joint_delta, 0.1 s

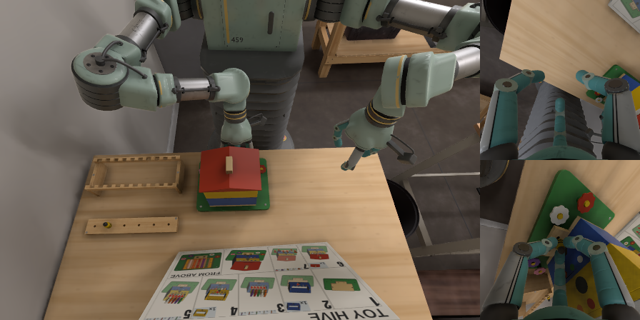R joints 97 14 -113 131 -150 96 -91, 407 -26 59, 40 4 -92, 91 8 40, 13, tips 0 -13 147, 13 7 146, -14 7 146. L joints 103 53 -91 115 -119 117 0, 436 262 189, 0 0 -100, 92 -40 0, 57, tips 0 37 147, 31 -18 146, -32 -18 147. Torso joints 319. Base. Camera 734 23 705, -46 -6 -89, -7 100 -3

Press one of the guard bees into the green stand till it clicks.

R496500497498495498501487t500502499i498498499m502499500 L500500500500500500500499t500500500i501500500m500500500 B500500500
